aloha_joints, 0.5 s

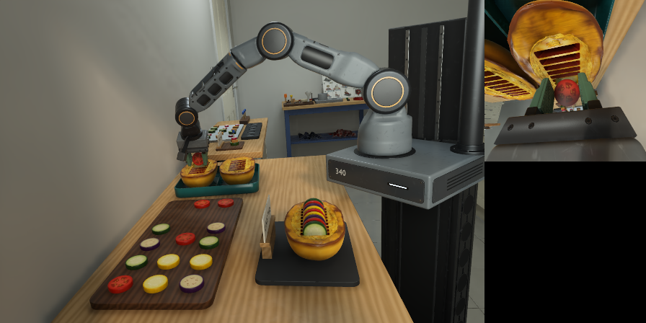R joints 48 55 73 -30 52 99, 395 -481 947, -23 -32 -92, 79 -62 2, 43. Torso joints 578. Base. Camera 902 586 1253, -52 -81 -27, -82 56 -10
[0.837, 0.954, 1.266, -0.523, 0.901, 1.728, 0.45, 0.578, 0.000, 0.000, 0.000]

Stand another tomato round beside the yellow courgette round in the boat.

[0.879, 0.985, 1.225, -0.346, 0.894, 1.573, 0.44, 0.578, 0.000, 0.000, 0.000]
